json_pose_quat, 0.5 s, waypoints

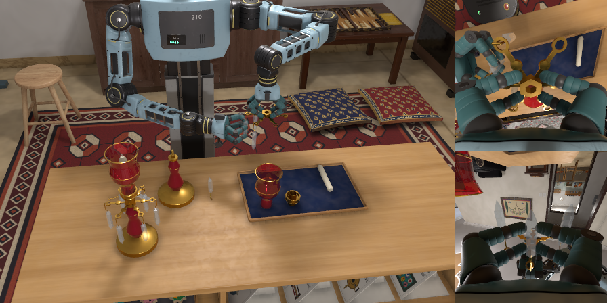R 404 201 202, 27 96 0, -96 27 -1, 10, tips 19 -13 109, 19 13 109, -19 13 109, -19 -14 109. L 415 253 262, 0 4 -100, 19 98 4, 21, tips 19 18 109, 19 -19 108, -19 -19 109, -19 18 109. Base. Camera 1660 -7 1118, -78 8 -62, 10 100 1
{"right": {"position": [0.404, 0.201, 0.202], "rotation": [0.565, -0.428, 0.561, 0.426], "gripper": 0.010, "thumb": [0.019, -0.013, 0.109], "index": [0.019, 0.013, 0.109], "middle": [-0.019, 0.013, 0.109], "ring": [-0.019, -0.014, 0.109]}, "left": {"position": [0.415, 0.253, 0.262], "rotation": [0.003, -0.094, -0.995, -0.018], "gripper": 0.021, "thumb": [0.019, 0.018, 0.109], "index": [0.019, -0.019, 0.108], "middle": [-0.019, -0.019, 0.109], "ring": [-0.019, 0.018, 0.109]}, "base": [0.000, 0.000, 0.000]}

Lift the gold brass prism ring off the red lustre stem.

{"right": {"position": [0.404, 0.199, 0.202], "rotation": [0.545, -0.453, 0.543, 0.451], "gripper": 0.000, "thumb": [0.019, -0.010, 0.107], "index": [0.019, 0.009, 0.106], "middle": [-0.019, 0.009, 0.106], "ring": [-0.019, -0.010, 0.107]}, "left": {"position": [0.415, 0.253, 0.263], "gripper": 0.006, "thumb": [0.019, 0.008, 0.102], "index": [0.019, -0.006, 0.100], "middle": [-0.019, -0.007, 0.103], "ring": [-0.019, 0.007, 0.101]}}
